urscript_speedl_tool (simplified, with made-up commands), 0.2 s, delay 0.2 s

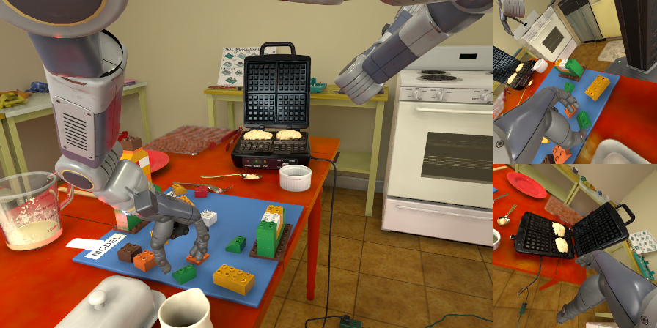R 355 175 1101, 0 100 0, -78 0 62, 96, tips 15 -12 123, 21 106 124, 4 106 125, -13 107 122, -28 104 102. L -121 365 509, -1 100 0, -76 -1 -65, 44, tips 15 -17 124, 24 -77 126, 6 -76 125, -9 -40 66, -22 -39 59. Base. Camera 414, -1 35 94, 100 2 0

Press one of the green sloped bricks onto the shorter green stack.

right: speedl(in_tool([0.000, 0.000, 0.000, 0.00, 0.00, 0.00]), a=5)
right: rq_move(0)
right: set_thumb([0.000, 0.000, 0.000])
right: set_index([0.000, 0.000, 0.000])
right: set_middle([0.000, 0.000, 0.000])
right: set_ring([0.000, 0.000, 0.000])
right: set_little([0.000, 0.000, 0.000])
left: speedl(in_tool([0.000, 0.000, 0.037, 0.00, 0.00, 0.00]), a=5)
left: rq_move(138)
left: set_thumb([0.000, 0.000, 0.000])
left: set_index([0.000, 0.000, 0.000])
left: set_middle([0.000, 0.000, 0.000])
left: set_ring([0.000, 0.000, 0.000])
left: set_little([0.000, 0.000, 0.000])
set_base([0.000, 0.000, 0.00])
